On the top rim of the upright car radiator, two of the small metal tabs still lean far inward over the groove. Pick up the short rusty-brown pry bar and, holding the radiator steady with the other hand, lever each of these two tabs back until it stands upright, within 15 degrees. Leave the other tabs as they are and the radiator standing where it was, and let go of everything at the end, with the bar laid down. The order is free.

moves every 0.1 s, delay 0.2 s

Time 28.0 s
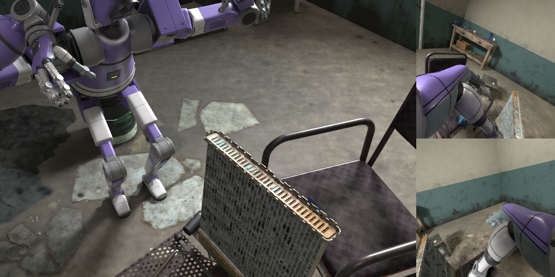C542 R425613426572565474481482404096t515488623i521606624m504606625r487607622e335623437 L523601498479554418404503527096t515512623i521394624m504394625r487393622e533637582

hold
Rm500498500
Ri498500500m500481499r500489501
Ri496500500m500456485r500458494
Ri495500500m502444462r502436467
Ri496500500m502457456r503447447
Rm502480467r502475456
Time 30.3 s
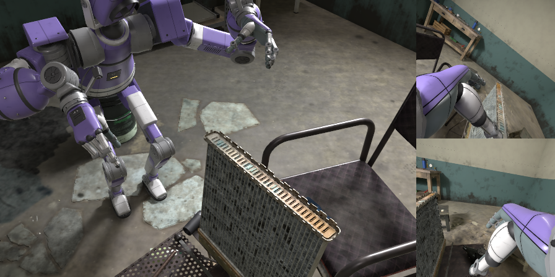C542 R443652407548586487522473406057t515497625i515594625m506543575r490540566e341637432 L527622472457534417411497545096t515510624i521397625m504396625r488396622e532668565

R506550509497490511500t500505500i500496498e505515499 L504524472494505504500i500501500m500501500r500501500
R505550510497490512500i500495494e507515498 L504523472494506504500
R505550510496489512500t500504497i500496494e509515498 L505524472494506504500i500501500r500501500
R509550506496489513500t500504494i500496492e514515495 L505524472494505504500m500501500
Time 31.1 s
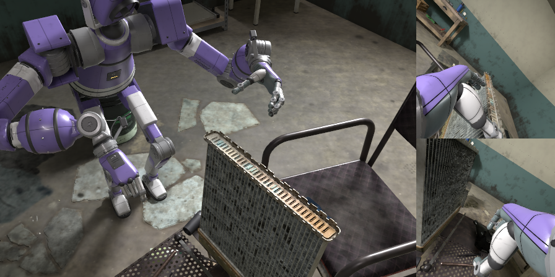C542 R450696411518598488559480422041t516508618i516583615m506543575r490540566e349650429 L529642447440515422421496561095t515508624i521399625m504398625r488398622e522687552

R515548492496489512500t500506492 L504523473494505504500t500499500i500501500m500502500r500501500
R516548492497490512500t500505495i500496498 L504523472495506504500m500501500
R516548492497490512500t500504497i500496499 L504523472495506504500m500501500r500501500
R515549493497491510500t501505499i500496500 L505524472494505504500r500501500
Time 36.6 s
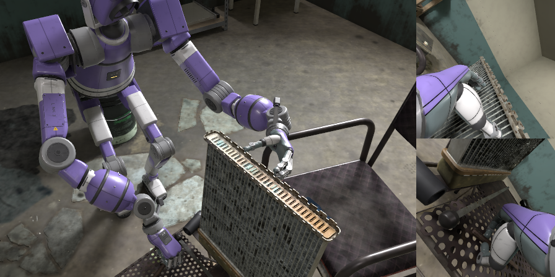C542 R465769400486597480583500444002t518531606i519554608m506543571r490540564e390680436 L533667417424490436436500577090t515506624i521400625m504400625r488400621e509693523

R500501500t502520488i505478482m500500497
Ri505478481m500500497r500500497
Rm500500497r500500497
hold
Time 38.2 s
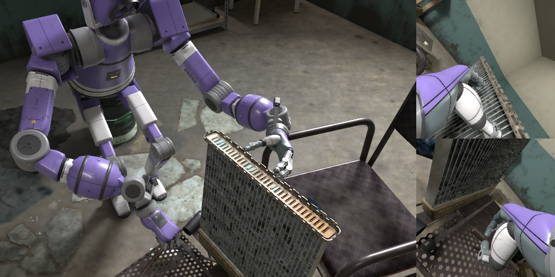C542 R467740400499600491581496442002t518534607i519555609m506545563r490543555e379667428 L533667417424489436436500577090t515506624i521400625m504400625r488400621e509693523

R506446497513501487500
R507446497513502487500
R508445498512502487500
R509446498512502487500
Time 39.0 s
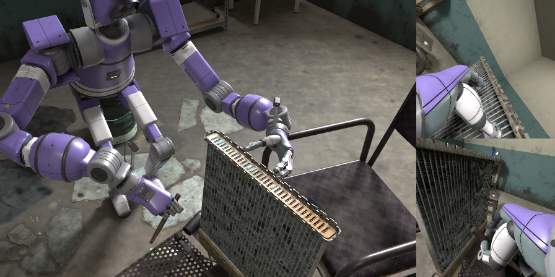C542 R476690400539588526574487434002t518534607i519555609m506545563r490543555e367648424 L533667417424490436436500577090t515506624i521400625m504400625r488400621e509693523

R516450499511502488500
R518449499511502487500
R519450500512502487500
R518452500512501488500e513492498
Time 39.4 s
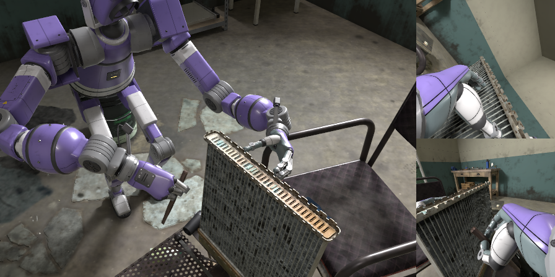C542 R483669400554575538570485430002t518534607i519555609m506545563r490543555e369646423 L533667417424490436436500577090t515506624i521400625m504400625r488400621e509693523

R519450500511502488500
R519452500511502488500
R520452500511502487500 L499500498
R520451501511502487500 L497500495
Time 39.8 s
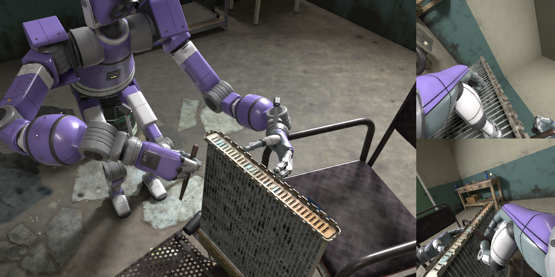C542 R491648401567557548566485426002t518534607i519555609m506545563r490543555e374643422 L533667417424490436436500577090t515506624i521400625m504400625r488400621e509693523

R522453502511502487500 L494499492
R527458502512502488500 L493499490
R536477505512501489500 L493500489
R544496508512501491500t501517488i506477478 L493499489
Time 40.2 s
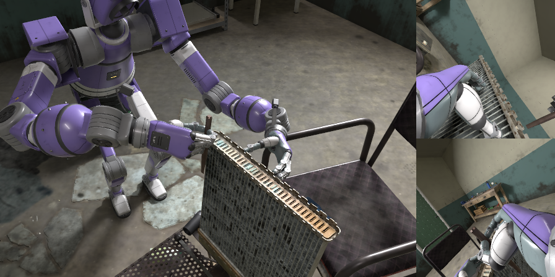C542 R503624401578531554560486422002t518534607i519555609m506545563r490543555e386640422 L531667414424490436436500577090t515506624i521400625m504400625r488400621e508692520

R542509508510501494500 L494499491
R534513507507501496500 L495499493
R525513505504501498500 L495500494
R517509504503501499500 L497500496500501500500
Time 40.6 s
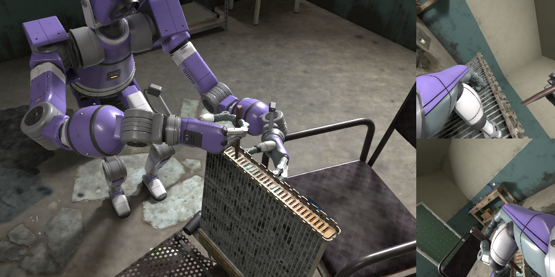C542 R520625405580515558559492420002t518534607i519554609m506545563r490543555e402644425 L528666410424489436436500577090t515506624i521400625m504400625r488400621e507692518

R509504502
hold
R500500500 L500500500
hold
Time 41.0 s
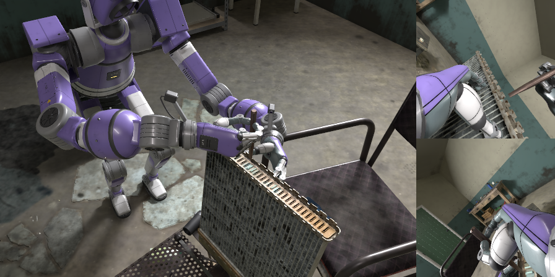C542 R525627406581513557558494419002t518534607i519554609m506545563r490543555e407645427 L528666409423489437437500577090t515506624i521400625m504400625r488400621e507691517

R500500500500500499500
R499503501500499497500 L499500500
R498506501500499495500
R498508502500499494500 L498500499
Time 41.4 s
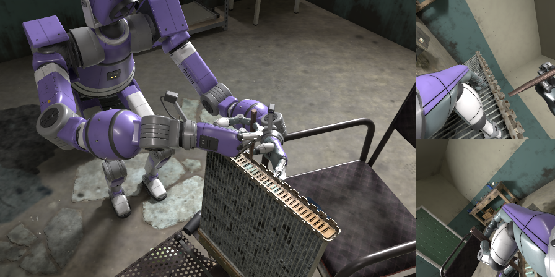C542 R525627406581512557558493419002t518534607i519554609m506545563r490543555e407645427 L528666409423489437437500577090t515506624i521400625m504400625r488400621e507691517

R499507502500499493500
R499508501 L498500500
R500510500
R502507502 L498500499
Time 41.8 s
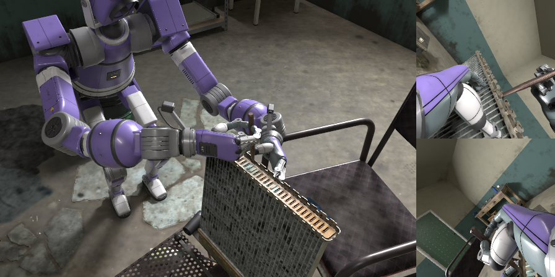C542 R525630406581505559559488420002t518534607i519554609m506545563r490543555e407653429 L527666409423489437437500577090t515506624i521400625m504400625r488400621e506691517

R504504504 L498500499
R504502504t500517488i506477477 Lt499501501
R503501502
R501502501
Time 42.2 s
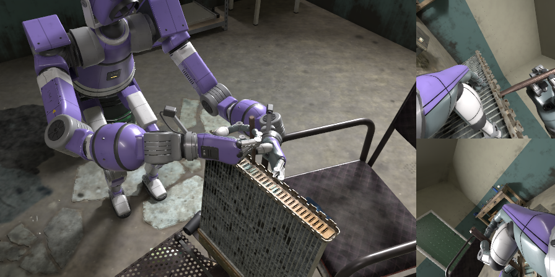C542 R526633407581505559559488420002t518534607i519554609m506545563r490543555e408655429 L526666408423489437437500577090t515505624i521400625m504400625r488400621e506692517

R500504500
R499504499
R499505499 Lt500498501i500503501m500501501
Lt500492501i500506501m500503500
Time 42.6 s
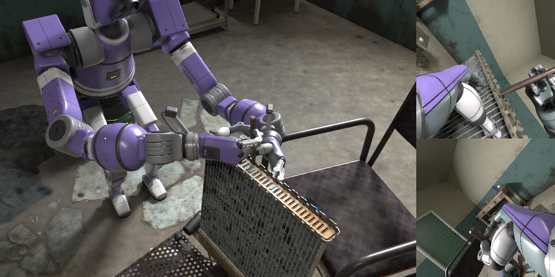C542 R526633408581504559559487420002t518534607i519554609m506545563r490543555e408656430 L526666408423489437437500577091t515506625i521400625m504400625r488400621e506692517

Lt501487502i500509501m500505500
Lt501486502i500507501
Lt500504499i500495499m500498500
R501505500 Lt500509498
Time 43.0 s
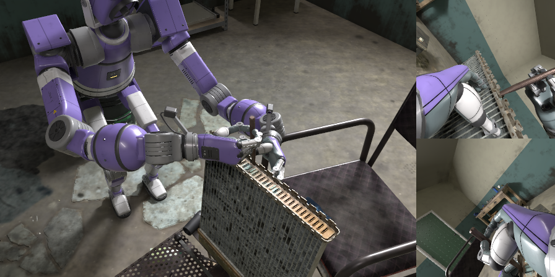C542 R526633408581504559559487420002t518534607i519554609m506545563r490543555e408656430 L526666409423489437437500577080t515500626i521407626m504404625r488400621e506692517

R506503504496500506500e499485496 Lt500511497
R510501508491500512500e501470493 Lt500508498
R511501507490500513500e503469496 Lt500505499m500499500
R510502506491500512500t499517489
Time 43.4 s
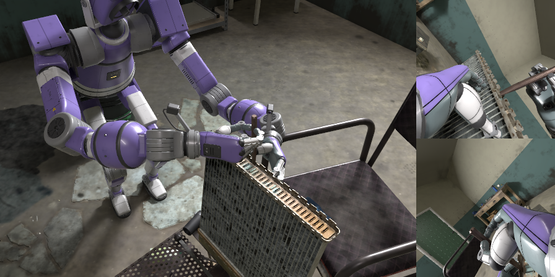C542 R527633409580511558559487421002t518534607i519554609m506545563r490543555e408654429 L526666409423489437437500577090t515506624i521401625m504401625r488400621e506692517

R509502507492500511500 Lt500499500
R509503508492500510500
R508504509492499507500 Lt501497500m500498500
R507505510492499505500 Lt501496501m500498501
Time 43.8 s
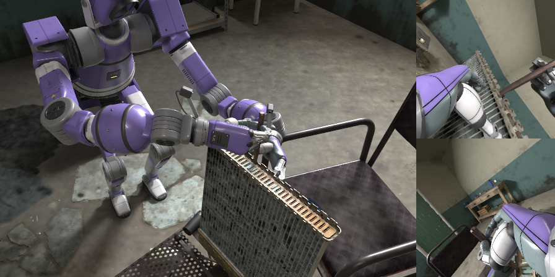C542 R531634411577532555561487422002t518534607i519555608m506545563r490543555e410642428 L527666409424490436436500577094t515510623i521401625m504401625r488400621e506692517

R504505512492498502500 Lt501495501
R502506513492497500500 L494499496t501494502
R501506513492496498500 Lm500498501
R501507513492496498500 Lt501493502
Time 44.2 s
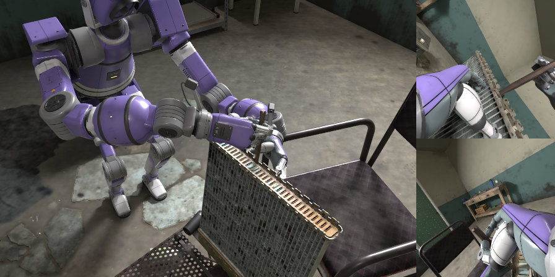C542 R531635414575542552563480425002t518534606i519555607m506545563r490543555e410637428 L528666409424490436436500577094t515510623i521401625m504401625r488400621e507692517

R501506510 Lt501493502
R502506507498499500500t499516491i506476480 Lt501492502
Lm501498501
Lt501492502
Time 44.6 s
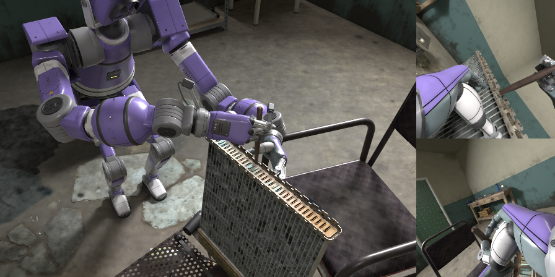C542 R530635416574544550564473428002t518534606i519555607m506545563r490543555e408639427 L527666409423490436436500577092t515508624i521401625m504401625r488400621e507692517

hold
hold
Lt501492501
hold
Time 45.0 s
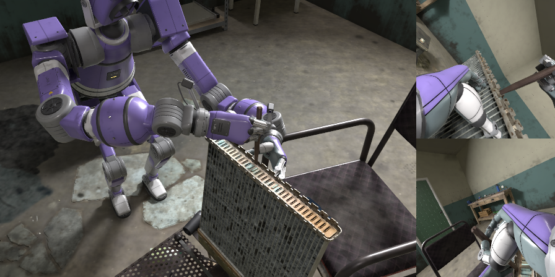C542 R530635416574544550564473429002t518534606i519555607m506545563r490543555e408639427 L527666409423490436436499577091t515507625i521401625m504400626r488400621e507692517

hold
hold
hold
R502504498505500498500 Lt501494501
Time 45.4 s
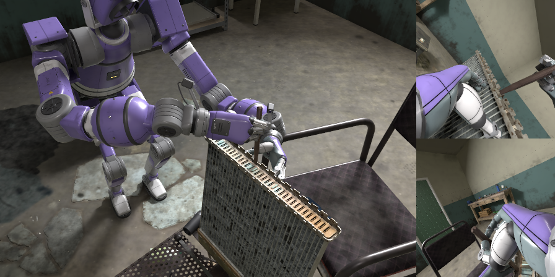C542 R530635416574544550564473429002t518534606i519555607m506545563r490543555e408639427 L527666409423490437436499577090t515505624i521401625m504400626r488400621e507692517

R500503494510501495500
R498502491512501494500 Lm501499500
R497502490512501494500 Lt501496501
R498502492509501496500i506476477 Lt501498501m500500499
